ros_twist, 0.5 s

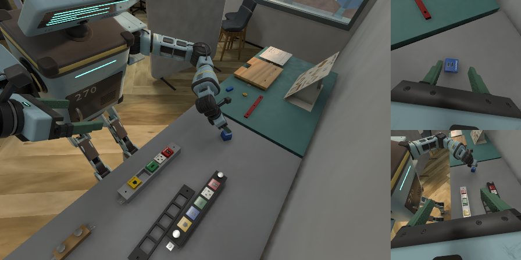R 423 -211 466, -4 83 -55, 100 7 3, 110. L 590 343 106, 40 50 -77, 78 -62 0, 60. Base. Camera 811 -338 805, -34 58 -74, 80 59 10

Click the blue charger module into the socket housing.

right_twist: {linear: {x: 0.000, y: 0.000, z: 0.000}, angular: {x: 0.00, y: 0.00, z: 0.00}}
right_gripper: {position: 0.110}
left_twist: {linear: {x: 0.016, y: 0.041, z: -0.032}, angular: {x: 0.01, y: 0.00, z: 0.14}}
left_gripper: {position: 0.060}
cmd_vel: {linear: {x: 0.000, y: 0.000}, angular: {z: 0.000}}
